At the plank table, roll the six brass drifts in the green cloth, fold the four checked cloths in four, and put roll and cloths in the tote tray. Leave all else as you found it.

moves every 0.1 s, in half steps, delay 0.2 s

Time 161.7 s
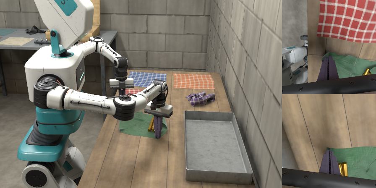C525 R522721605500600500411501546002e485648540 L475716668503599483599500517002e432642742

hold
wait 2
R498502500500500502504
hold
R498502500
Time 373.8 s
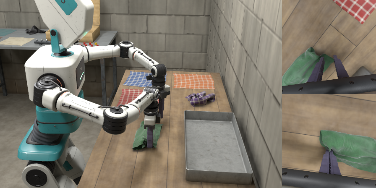C525 R512720583500600500509500600002e479649516 L523713638500600500577500564034e480637699

L502500502500534500500
L502500502500532500500
L502500502500532500500
L502500500500534500500
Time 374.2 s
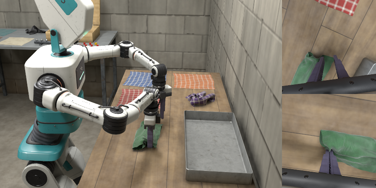C525 R512720583500600500509500600002e479649516 L523713638500600500591500542034e480637699

L502500500500534500500
L502500502500534500500
L502500502500532500500e500492502
L502500502500532498500
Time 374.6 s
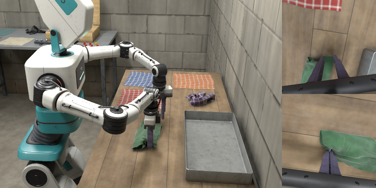C525 R512720583500600500509500600002e479649516 L524713638500600500598500518034e480638699

R500498500 L504498502500530498500
L502500500500518500500
hold
hold
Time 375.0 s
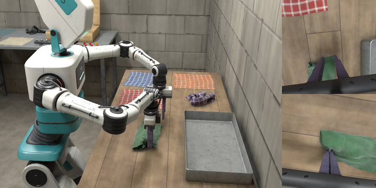C525 R512720583500600500509500600002e479649516 L524713639500600500600500496034e480637699

hold
L498516500
L498530498
L498532496
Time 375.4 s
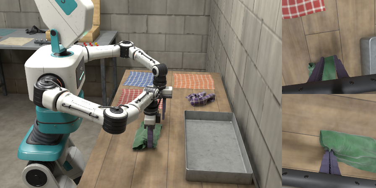C525 R512720583500600500509500600002e479648516 L524713639500600500600500491034e480637699

L498526496
L498522498
L498514498
hold
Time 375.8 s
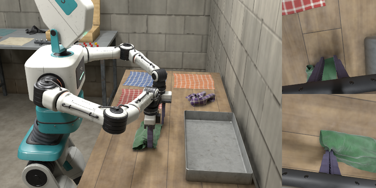C525 R512720583500600500509500600002e479648516 L524720638500600500600500491034e480640698

L500504500
hold
hold
L500504500500500500497
L500504500500500500496
L500504500500500500508
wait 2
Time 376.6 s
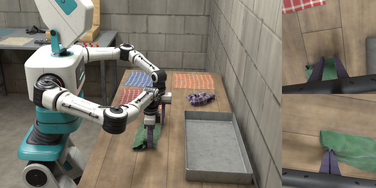C525 R512720583500600500509500600002e479648516 L524721638500600500600500491034e480641698

L500504502500500500497
hold
hold
hold
L498504502502500500508
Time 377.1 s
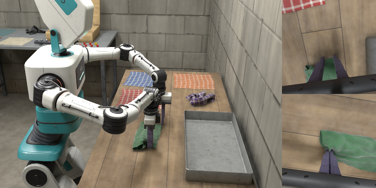C525 R512720583500600500509500600002e479648516 L524721638500600499600500491032e480641698

L498504502502500500497
hold
hold
L500504500500500502496
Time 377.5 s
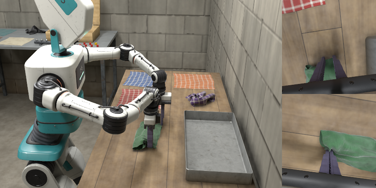C525 R512720583500600500509500600002e479648516 L524721638500600500600500491027e480641698

L500504500
L500504500500500500497
hold
L498504502500500500497
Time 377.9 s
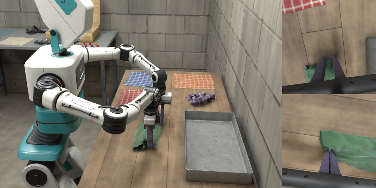C525 R512720583500600500509500600002e479648516 L524721638500600500600500491023e480641697

hold
L500504500500500500497
hold
L500504500500500500497
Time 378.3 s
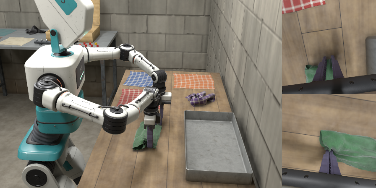C525 R512720583500600500509500600002e479648516 L524721638500600500600500491018e480641698

hold
L498504502502500500497
hold
L500504502500500502497
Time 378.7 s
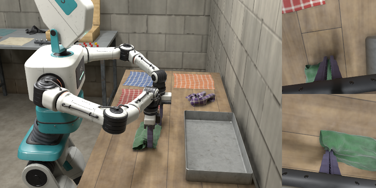C525 R512720583500600500509500600002e479648516 L524721638500600500600500491012e480641698

hold
hold
hold
hold
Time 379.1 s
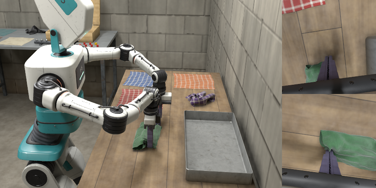C525 R512720583500600500509500600002e479648516 L524721638500600500600500491002e480641698

L498502500500500500496
hold
hold
L500502500502500500508
hold
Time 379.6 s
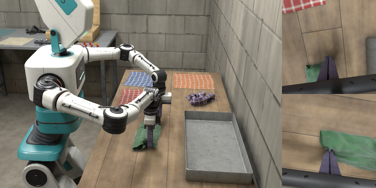C525 R512720583500600500509500600002e479648516 L524721638500600500600500491002e480641698

L500502502500500500500
hold
L500502500
hold
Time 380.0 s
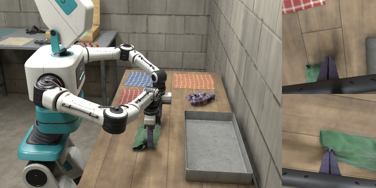C525 R512720583500600500509500600002e479648516 L524721638500600500600500491002e480641698

hold
hold
hold
L500502500500500500490
L500500500
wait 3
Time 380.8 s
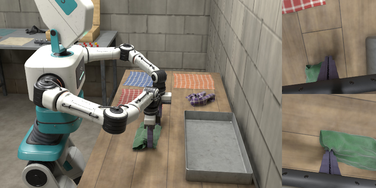C525 R512720583500600500509500600002e479648516 L524721638500600500600500491002e480641698

hold
R500490500 L500490500
R498480500 L498478500
R496472500 L496468500
R496468500 L496464498
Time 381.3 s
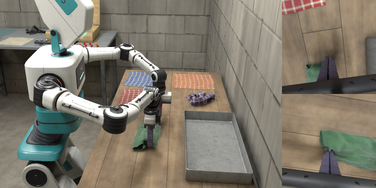C525 R512719583500600500509500600002e479648516 L523720638500600500600500491002e480641698

R492462501 L492460499e500476504
R486458502e500488496 L486456502e497472508
R480458500e499476492 L478454503
R474462501e499474492 L472458503
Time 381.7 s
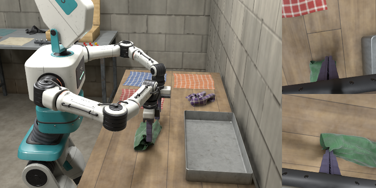C525 R511711583500600500509500600002e479645515 L522711638500600500600500491002e480637699

R468464502 L466460504
R464466502 L462464502
R462472502 L458470503
R456480503 L454476505
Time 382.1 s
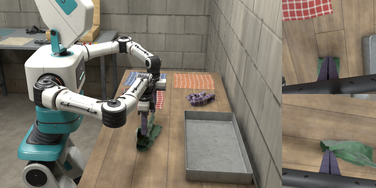C525 R504702583500600500509500600002e478641513 L515701638501600500600499491002e478632703

R452488504 L450486506
R450496502 L448496506
R450506502 L450506506e488498518
R450514504 L450512506e488500518
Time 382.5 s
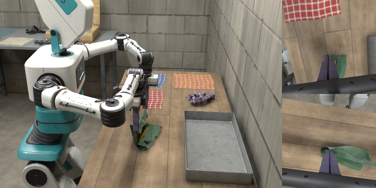C525 R496698584500600500509500600002e478639511 L506697639501600500600499491002e475629708

R450520504 L450518506e488502518
R452522504 L452524506
R456524503 L456526505
R458526503 L458528505
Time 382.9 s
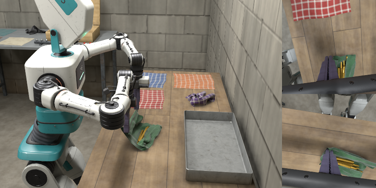C525 R483702585500600500509500600002e477641510 L494700641501600500600499491002e472629712

R462528502 L460532505
R468530502 L464534504500500502500
R472530503 L470532503
R474528503 L474530503
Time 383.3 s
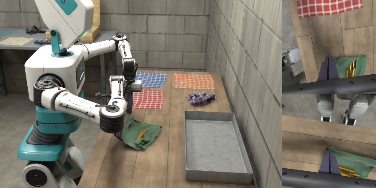C525 R475708585500600500509500600002e477644510 L485707642500600500600500491002e470632715

R480524500 L478526503
R482520500e500504498 L482524502
R484518500 L484520502
R486516502 L486518502
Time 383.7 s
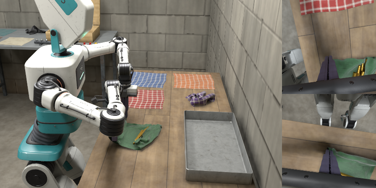C525 R470714586500600500509500600002e476648511 L479713643500600500600500491002e469636716

R490510499 L490510501
hold
hold
hold
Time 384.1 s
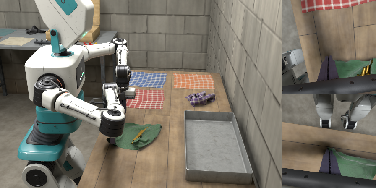C525 R468716586500600500509500600002e477649511 L477716643500600500600500491002e469638717

hold
hold
hold
R498500498 L492502501
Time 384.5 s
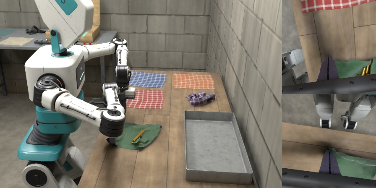C525 R468716586500600500509500600002e477649511 L477716643500600500600501491002e469638717

R498502498 L484502502
R496502498 L480502502
R496502498 L478504503
R496502498 L476504503
